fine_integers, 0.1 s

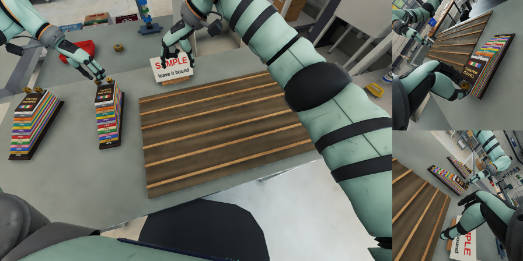R 545 133 152, 0 0 -100, -16 99 0, 50, tips 13 -3 104, 12 82 105, 5 36 62. L 514 426 103, -1 1 -100, 3 100 1, 22, tips 13 -22 104, 20 -56 105, 5 -57 105. Base. Head 9 49. Camera 178 15 424, 48 10 -87, 15 -99 -3
54462,13305,15216,-2549,31299,-1,4977,1279,-335,10449,1237,8186,10530,526,3618,6234,51432,42561,10274,-447,-31306,-209,2186,1277,-2205,10434,1961,-5633,10478,548,-5669,10502,0,0,0,1509,8494

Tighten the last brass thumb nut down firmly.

54477,13271,15208,-2548,31298,-3,4971,1203,-266,10448,1242,8149,10533,527,3675,6178,51409,42387,10394,6774,-30720,-49,2197,1295,-2222,10439,2038,-5623,10469,548,-5671,10504,0,-4,0,1506,8494
